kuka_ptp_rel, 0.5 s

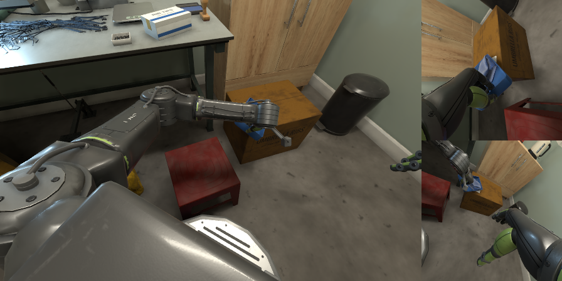R joints 100 84 -74 139 -89 75 -147, 344 -251 686, 0 1 -100, 91 41 0, 96, tips 15 -12 123, 21 106 124, 4 106 125, -13 107 122, -28 104 102. L joints 69 21 -86 89 32 -85 49, 554 99 455, 1 42 -91, -97 21 9, 0, tips 15 -41 124, 20 -54 125, 1 -51 125, -12 -50 122, -27 -51 109. Torso joints 21. Camera 86 33 981, 53 28 -80, 46 -89 0

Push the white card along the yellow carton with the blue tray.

R: PTP_REL {A1 -0.01, A2 0.05, A3 -0.01, A4 -0.01, A5 0.01, A6 -0.04, A7 -0.06}
L: PTP_REL {A1 -0.70, A2 3.31, A3 0.06, A4 4.82, A5 -0.47, A6 -1.16, A7 0.94}
L: SET_middle({middle_x -0.3, middle_y -1.0, middle_z 0.9})
L: SET_little({little_x 0.4, little_y 2.5, little_z -0.6})
